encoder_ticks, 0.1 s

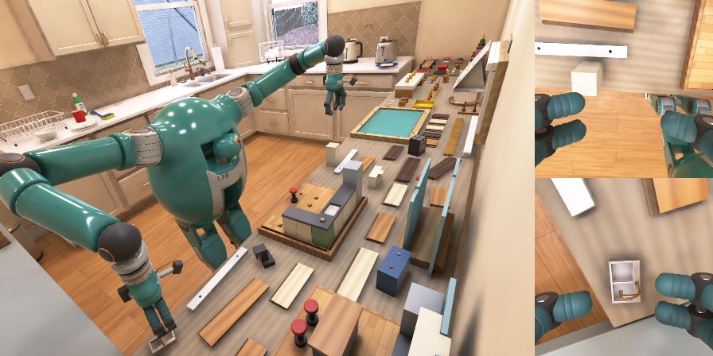R joints 101 105 -110 106 -77 68 -144, 364 -496 80, 1 1 -100, 94 -35 0, 43, tips 0 -31 129, 12 29 131, -12 29 130. L joints 96 91 -63 103 -69 104 -52, 403 363 278, 0 -1 -100, 0 -100 1, 53, tips 0 35 133, 12 -35 135, -12 -35 135. Torso joints 479. Base. Camera 841 -621 639, -55 66 -51, 81 58 -13
3201,3248,801,3253,1168,2819,405,43,0,-31,129,12,29,131,-12,29,130,3145,3086,1336,3222,1258,3237,1459,53,0,35,133,12,-35,135,-12,-35,135,479,0,0,2048

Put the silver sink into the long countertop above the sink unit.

3195,3251,800,3244,1171,2815,391,43,0,-31,130,12,29,131,-12,29,130,3146,3085,1335,3223,1258,3237,1460,53,0,35,133,12,-35,135,-12,-35,135,479,0,0,2048
